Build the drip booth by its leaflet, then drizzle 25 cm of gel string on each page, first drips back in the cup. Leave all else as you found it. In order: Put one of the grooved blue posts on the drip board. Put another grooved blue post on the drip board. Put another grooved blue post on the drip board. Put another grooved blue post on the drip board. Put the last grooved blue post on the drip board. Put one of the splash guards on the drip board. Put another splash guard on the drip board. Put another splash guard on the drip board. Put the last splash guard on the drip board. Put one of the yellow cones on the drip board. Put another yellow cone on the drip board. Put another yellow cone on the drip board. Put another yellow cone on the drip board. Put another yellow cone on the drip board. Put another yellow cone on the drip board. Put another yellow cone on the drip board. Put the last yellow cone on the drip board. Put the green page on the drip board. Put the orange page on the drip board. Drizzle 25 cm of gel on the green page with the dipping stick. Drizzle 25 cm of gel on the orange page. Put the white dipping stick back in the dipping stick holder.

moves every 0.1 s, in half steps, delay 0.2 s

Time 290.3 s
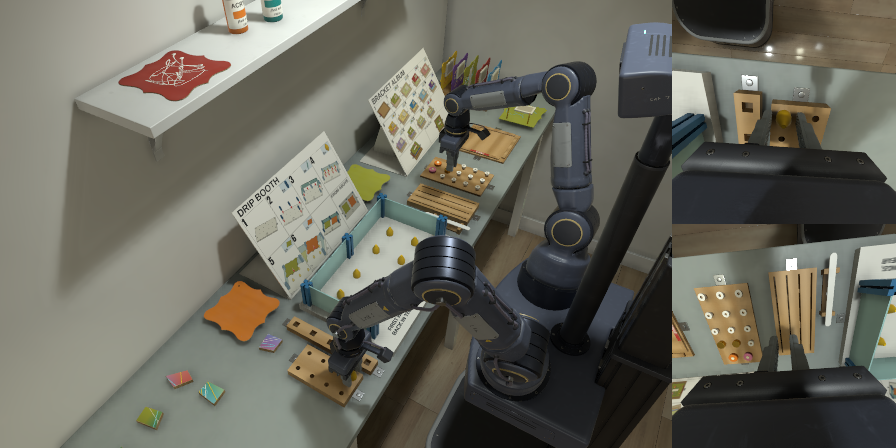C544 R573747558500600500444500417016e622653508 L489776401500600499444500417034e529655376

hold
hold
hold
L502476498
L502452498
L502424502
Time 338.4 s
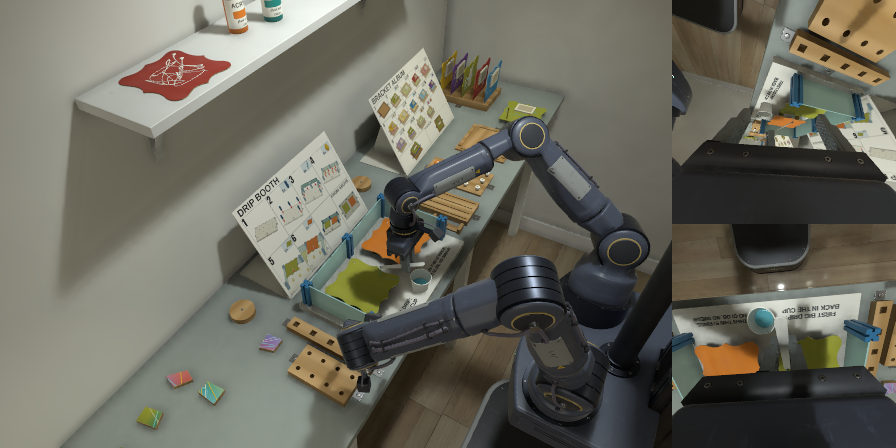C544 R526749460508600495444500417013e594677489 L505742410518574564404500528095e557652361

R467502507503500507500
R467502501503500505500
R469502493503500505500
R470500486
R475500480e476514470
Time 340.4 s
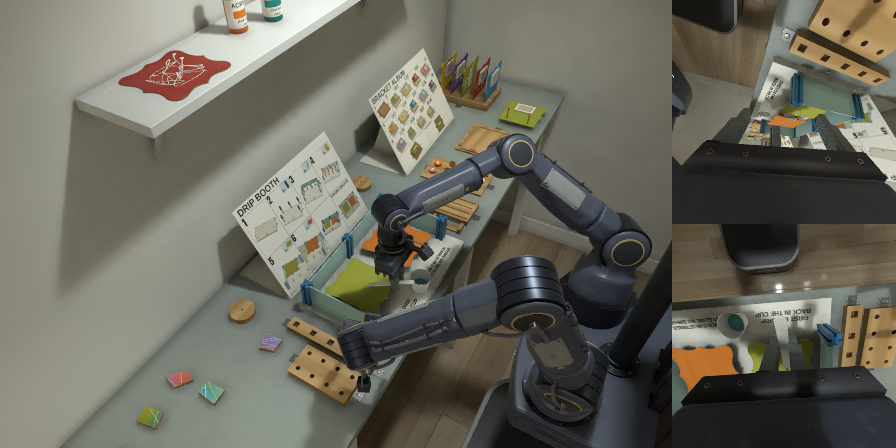C544 R522748446509600495444500417013e589678481 L505742410519574564404500528095e557652361

R529498524e522484517
R529496522498500498500
R531494521
R534494517498500498500
R536492515497500495500
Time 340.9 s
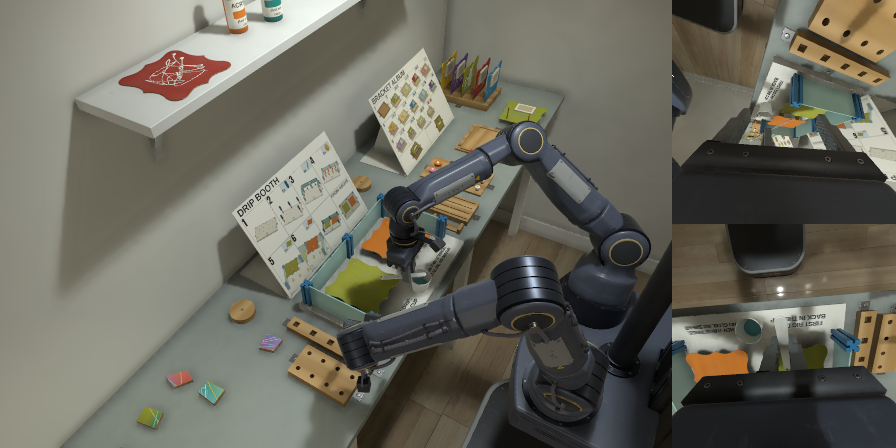C544 R529748452510599494444500417013e595675487 L505742410519574564404500528095e557652361

R537490509497500493500
R537490509497500493500
R538490505497500493500
R537490507495500495500
R540488506495500495500
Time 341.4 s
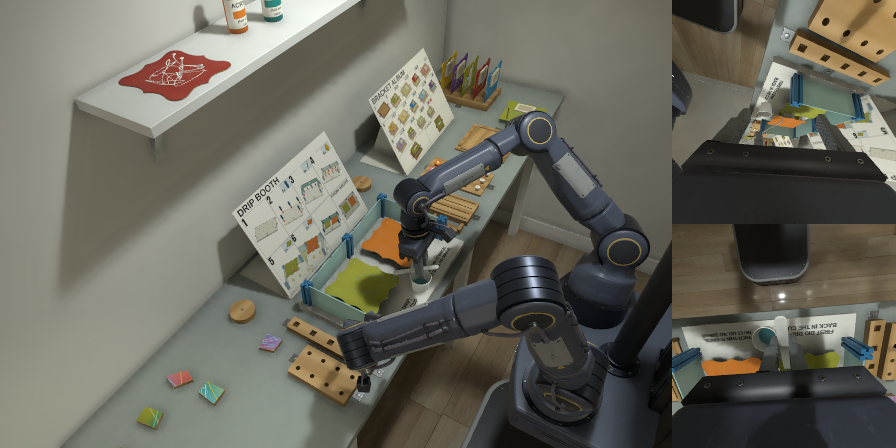C544 R538746455514599491444501417013e600672491 L505742410519574564404500528095e557652361

R540488506497500493500
R538490505497500493500
R536490505497500493500
R535490507497500495500
R533490507497500495500
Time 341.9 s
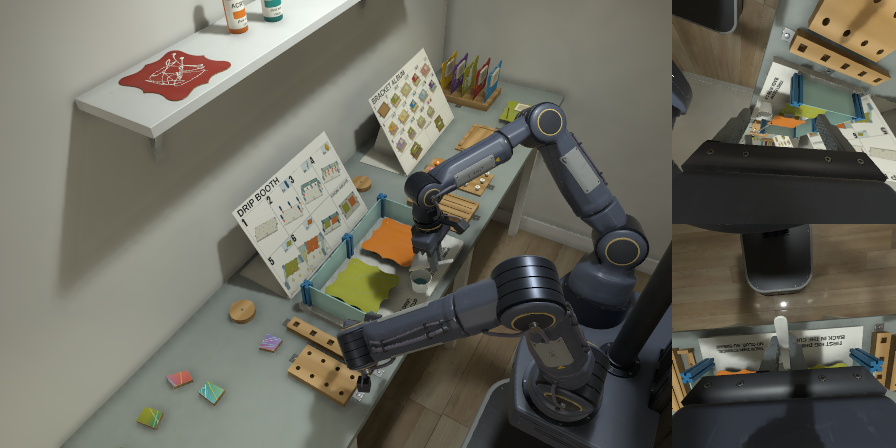C544 R547744456519597488444500417013e607669495 L505742410519574564404500528095e557652361

R522494503
hold
hold
R502498500
R502498502
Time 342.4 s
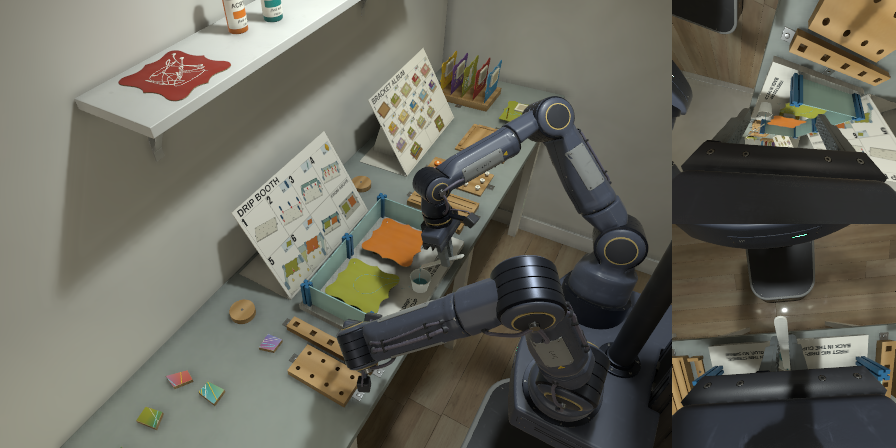C544 R552742457522597486444500417013e609668496 L505742410518574564404500528095e557652361

R498502514502500502500
R492508525503500505500
R487510533503500507500
R487510533505500507500e504500503
R487510534505500507500e504498503
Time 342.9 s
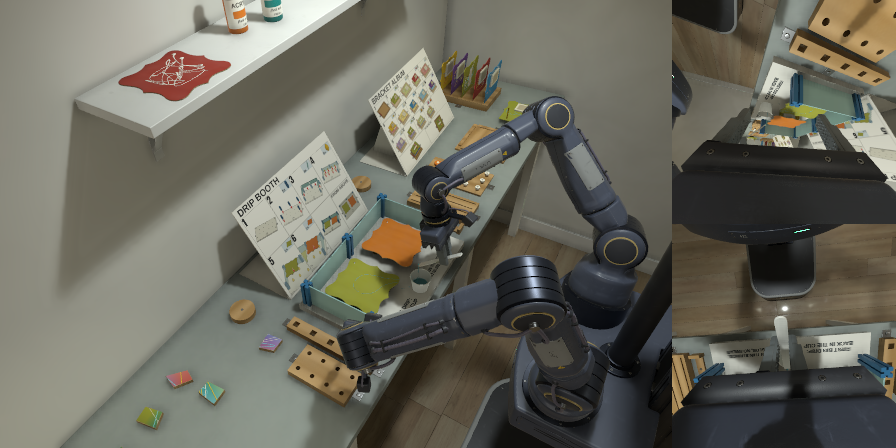C544 R551743460520597487445501417013e610668497 L505742410518574564404500528095e557652361

R489508533505500507500
R487510534505500509500
R487510533505500509500
R485508532505500507500
R486508530503500507500
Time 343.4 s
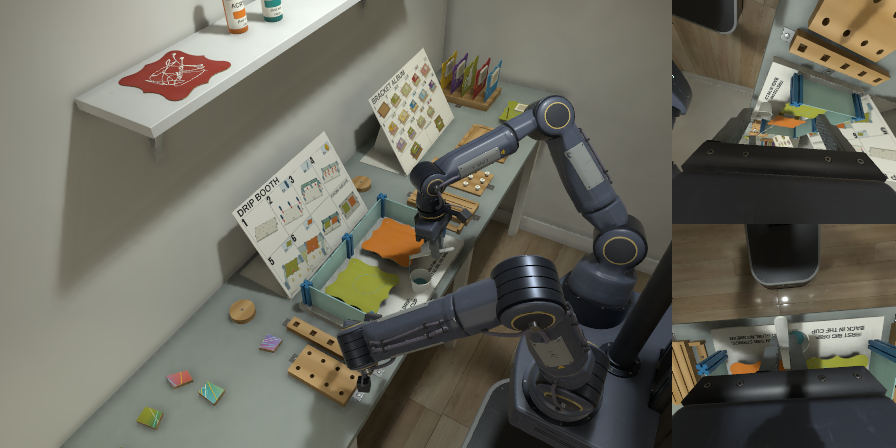C544 R547746469514599491445501417013e611668499 L505742410518574564404500528095e557652361

R484506530503500507500
R482506530503500507500
R478504529503500505500
R478504527503500505500
R478502527503500505500
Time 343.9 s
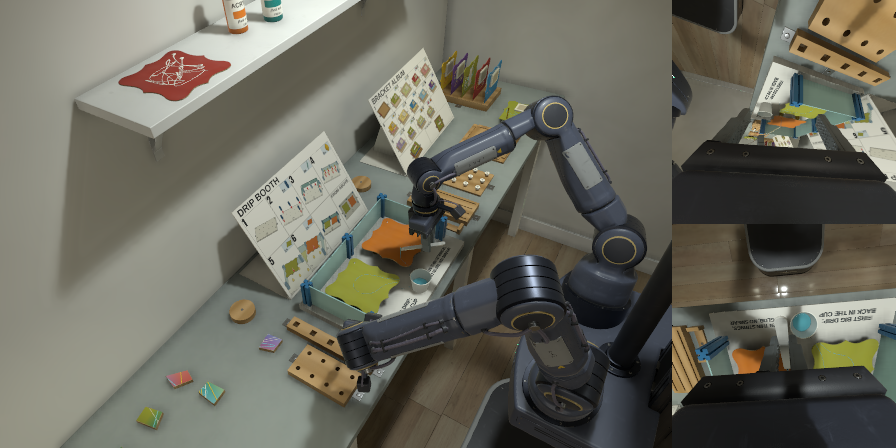C544 R542748477508599494445500417013e610670500 L505742410518574564404500528095e557652361

R478502527503500505500
R480502527503500505500
R482502530503500507500
R487502533503500507500
R493502535503500505500
